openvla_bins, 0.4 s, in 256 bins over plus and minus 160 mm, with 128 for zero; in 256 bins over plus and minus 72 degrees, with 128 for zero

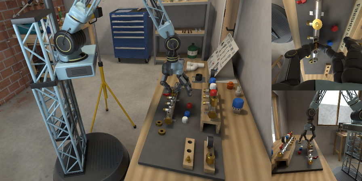R 212 -5 1116, 11 86 49, 95 5 -30, 9, tips 0 -19 176, 30 94 176, 0 14 177, -30 94 176. Base. Camera 733, -7 -86 -51

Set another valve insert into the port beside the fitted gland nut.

128 129 129 128 127 128 0 128 128 128 128 128 128 128 128 128 128 128 128 128 128 128
